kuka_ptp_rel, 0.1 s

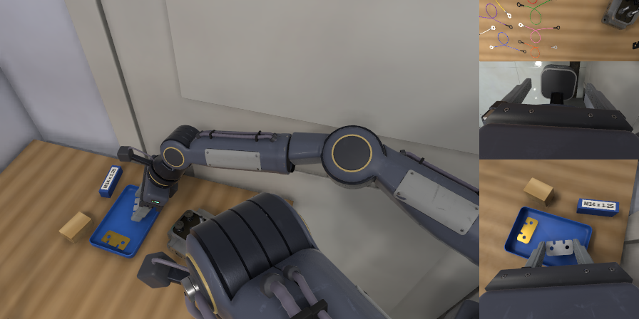R joints 14 80 36 27 -42 48 -27, 803 -211 832, 50 24 -83, 44 -90 0, 54. L joints -36 31 -5 84 -15 77 37, 445 23 1066, 0 0 -100, 0 -100 0, 110. Torso joints 502. Camera 410 126 1512, 25 -61 -75, -93 -38 -1

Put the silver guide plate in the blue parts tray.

R: PTP_REL {A1 -0.05, A2 0.43, A3 0.03, A4 -0.47, A5 0.09, A6 0.02, A7 -0.26}
R: GRIP(46.5)
